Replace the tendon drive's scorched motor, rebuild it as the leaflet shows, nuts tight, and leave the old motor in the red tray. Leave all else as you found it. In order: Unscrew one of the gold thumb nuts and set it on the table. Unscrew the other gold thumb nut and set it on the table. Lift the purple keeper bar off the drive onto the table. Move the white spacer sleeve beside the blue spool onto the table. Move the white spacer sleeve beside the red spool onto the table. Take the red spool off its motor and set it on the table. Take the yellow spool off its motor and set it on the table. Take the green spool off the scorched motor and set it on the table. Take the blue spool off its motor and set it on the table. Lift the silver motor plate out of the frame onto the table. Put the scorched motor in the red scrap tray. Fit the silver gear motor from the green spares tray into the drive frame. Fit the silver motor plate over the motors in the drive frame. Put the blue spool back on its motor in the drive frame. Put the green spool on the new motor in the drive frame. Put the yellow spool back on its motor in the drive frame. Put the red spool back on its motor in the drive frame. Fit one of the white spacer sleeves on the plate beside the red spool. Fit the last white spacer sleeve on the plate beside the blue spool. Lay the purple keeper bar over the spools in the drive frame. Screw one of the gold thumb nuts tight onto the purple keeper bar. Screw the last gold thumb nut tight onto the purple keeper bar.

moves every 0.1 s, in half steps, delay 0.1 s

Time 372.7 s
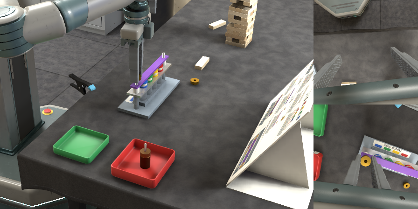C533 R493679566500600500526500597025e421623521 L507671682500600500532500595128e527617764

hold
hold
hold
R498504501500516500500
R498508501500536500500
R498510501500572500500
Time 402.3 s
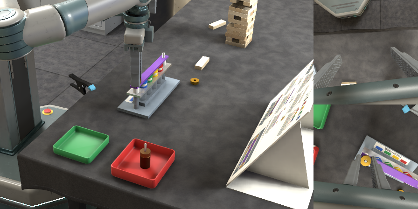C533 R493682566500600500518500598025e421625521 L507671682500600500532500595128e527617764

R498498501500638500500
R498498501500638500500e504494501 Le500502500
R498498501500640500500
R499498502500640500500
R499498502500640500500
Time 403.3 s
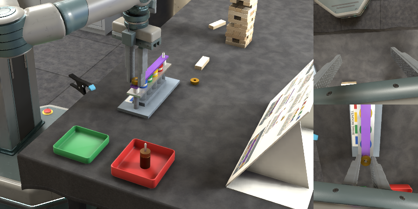C533 R493682566500600500578500438025e421624521 L507671682500600500532500595128e527616764

R499498502500638500500
R499498502500638500500
R499498502500638500500
R499498502500640500500e500492500
R499498502500640500500
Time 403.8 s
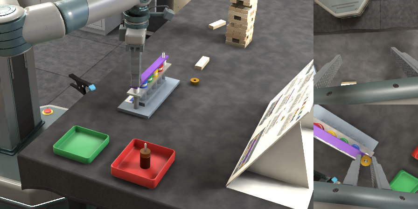C533 R493682566500600500486500401025e421623521 L507671682500600500532500595128e527616764

R499498502500640500500
R499498502500638500500
R499498502500640500500
R498498501498616499500
R498498501498574499500
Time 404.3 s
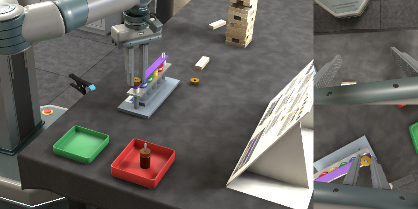C533 R493682566500600500409500459025e421622521 L507671682500600500532500595128e527616764

R498498501500534500500
hold
hold
hold
hold
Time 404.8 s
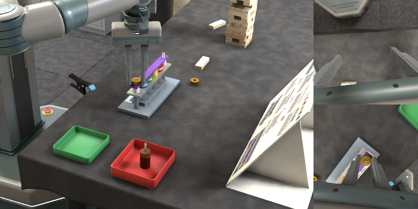C533 R493682566500600500400500490027e421622521 L507671683500600500532500595128e527616764

hold
hold
hold
R496498501498502499514
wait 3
R499486502
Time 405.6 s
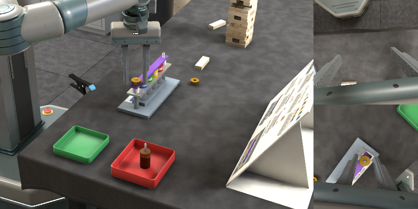C533 R492682566500600500400500491041e420622521 L507671682500600500532500595128e527616764

R499464502
R501440502500492500500e507470504
R503426505500480500500
R516438519500458500500
R537468537500432500500
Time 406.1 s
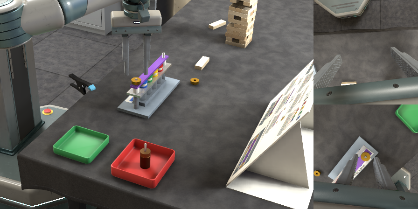C533 R493673566500600500401500484041e421618522 L507671682500600500532500595128e527616764

R559502558500412500500
R574530570500402500500
R578546578500400500500
R578552578500400500500e597522554
R578556578501400498500
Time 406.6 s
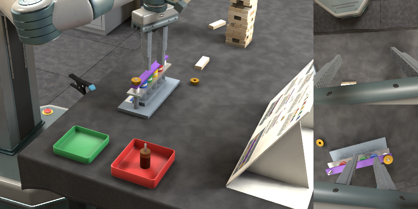C533 R506676579499600500431500427041e436619528 L508671682500600500532500595128e527616764

R578556578501400498500
R579560576501400498500
R579560576501400498500
R577560575501400498500
R577556575501400498500
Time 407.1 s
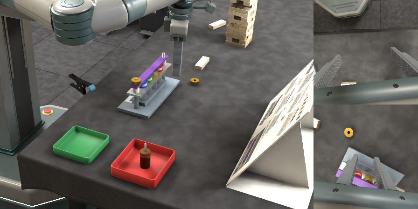C533 R524689595499600500500500400041e455625541 L508671683500600500532500595128e527616764

R569550567501400498500
R557538555501400496500
R539526538501418496500
R519512520501448496500
hold
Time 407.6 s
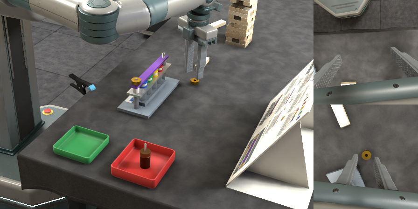C533 R536698607499600500564501423041e469631555 L508671683500600500532500595128e527616764

hold
hold
hold
R500512500
R501526498
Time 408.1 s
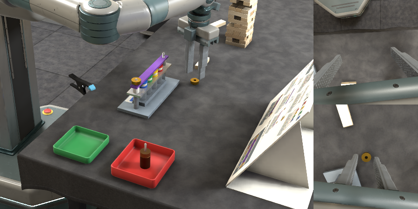C533 R537698608500600500568500427041e469631556 L508671683500600500532500595128e527616764

R501534498
R498532499
R498522501
R498514501
hold
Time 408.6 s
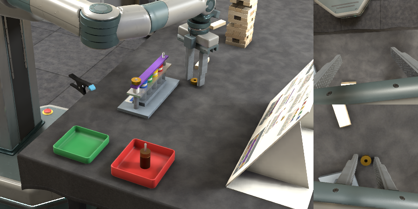C533 R537705608500600500568500427041e469634556 L508671683500600500532500595128e527616764

hold
hold
R498498499500500500460
hold
hold
hold
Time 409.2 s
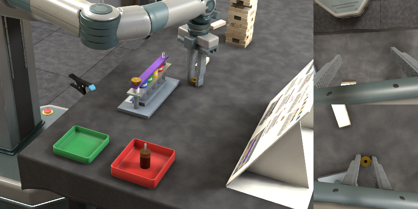C533 R537705608500600500568500427027e469635556 L508671683500600500532500595128e527616764

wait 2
R498478499498486499500
R496458501498466499500
R489440501500434500500
R479436500500404500500
R471438500500386500500
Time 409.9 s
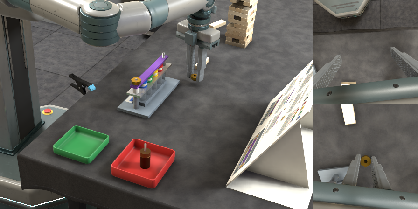C533 R537700608500600500580499440027e469632556 L508671683500600500532500595128e527616764

R465440499500378500500
R461444500499378502500e486466484
R456446500499376502500
R454448500499376502500
R450450501499376502500
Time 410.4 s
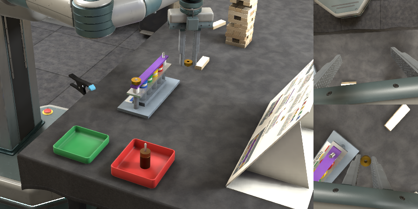C533 R530688608501600500597499523027e466624552 L508671683500600500532500595128e527616764

R450452501499376502500
R448456500499376502500
R446458500499376502500
R444462499499378502500
R448476500500388500500
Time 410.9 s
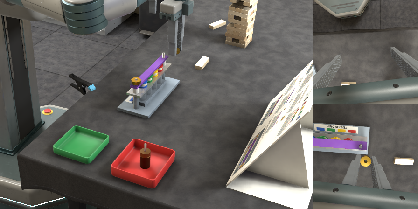C533 R519678608500600500540500592027e461620547 L508671683500600500532500595128e527616764

R456492500500402500500e483498485
R473506501499434502500e492508492
R487510501e495506495
R496508501
hold
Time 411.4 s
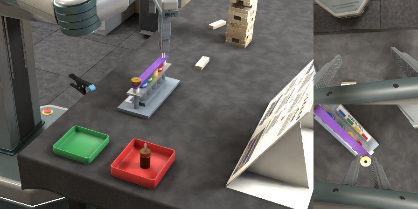C533 R512676608500600500477500597027e458620544 L508671683500600500532500595128e527616764

R498500501
hold
hold
R498500499
R498502499501502498500
R498506501501514498500
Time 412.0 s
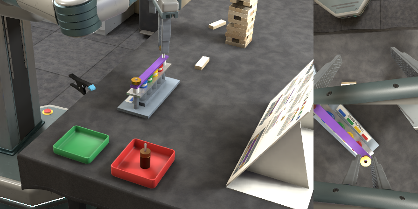C533 R512677608500600500477500597027e458620544 L508671683500600500532500595128e527616764

R498510501501526498500
R498512501500536500500
R498512499500538500500
R498506499500528500500
hold
